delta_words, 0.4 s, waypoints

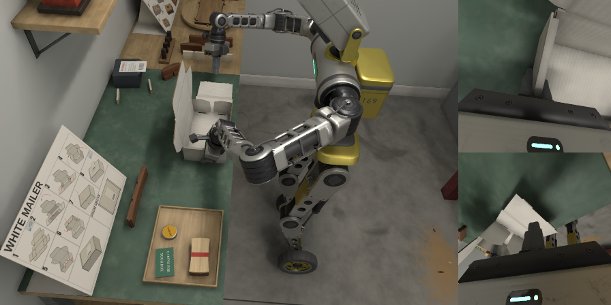R -23 972 1253, -4 92 -40, 61 34 72, 0. L -58 1057 846, -36 92 15, 9 -13 99, 9. Base. Camera 1082, 3 77 64, 100 -4 0

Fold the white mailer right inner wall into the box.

R left 1 down 14 away 32 tipnear 1 ccw 8 tipleft 3 L left 1 down 1 near 1 tipaway 3 close 4 B500500500
